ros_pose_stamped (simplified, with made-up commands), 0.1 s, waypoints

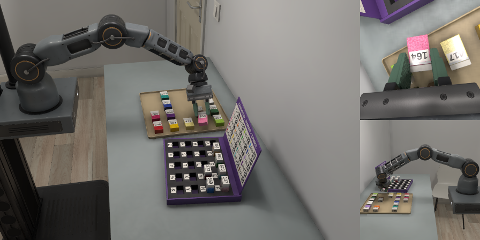R 670 -111 70, 5 -56 -83, -94 26 -23, 33. Base. Camera 383 -1138 804, 15 79 -59, 98 -18 2
pose: {position: {x: 0.6705, y: -0.1115, z: 0.0696}, orientation: {x: 0.555, y: -0.779, z: 0.252, w: 0.150}}
gripper: {position: 0.0333}
base: {forward: 0.0000, left: 0.0000, turn_left: 0.000}

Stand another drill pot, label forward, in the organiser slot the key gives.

pose: {position: {x: 0.6575, y: -0.1503, z: 0.0810}, orientation: {x: 0.482, y: -0.844, z: 0.224, w: 0.073}}
gripper: {position: 0.0293}
